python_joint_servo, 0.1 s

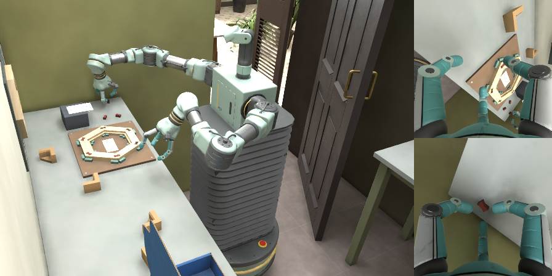R joints 97 56 -97 63 -144 129 134, 508 -553 37, -18 -22 -96, 98 8 -21, 38, tips 0 -28 133, 23 13 133, -23 14 133. L joints 95 36 -79 132 -150 111 58, 487 96 120, 57 -15 -81, 82 5 57, 83, tips 0 49 146, 43 -25 146, -43 -25 147. Torso joints 262. Base. Camera 900 1310 1013, -40 -74 -55, -89 45 5
right.servo_j([1.692, 0.979, -1.689, 1.103, -2.518, 2.248, 2.330])
right.gripper.move(0.038)
right.move_thumb(0.000, -0.028, 0.133)
right.move_index(0.023, 0.013, 0.133)
right.move_middle(-0.023, 0.014, 0.133)
left.servo_j([1.655, 0.635, -1.379, 2.303, -2.619, 1.942, 1.013])
left.gripper.move(0.083)
left.move_thumb(0.000, 0.049, 0.146)
left.move_index(0.043, -0.025, 0.146)
left.move_middle(-0.043, -0.025, 0.147)
torso.move(0.262)
base.move(0.000, 0.000, 0.000)

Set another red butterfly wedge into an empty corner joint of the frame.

right.servo_j([1.678, 0.978, -1.693, 1.107, -2.540, 2.253, 2.386])
right.move_thumb(0.000, -0.027, 0.133)
right.move_index(0.023, 0.013, 0.132)
left.gripper.move(0.082)
left.move_thumb(0.000, 0.050, 0.146)
left.move_index(0.043, -0.025, 0.147)
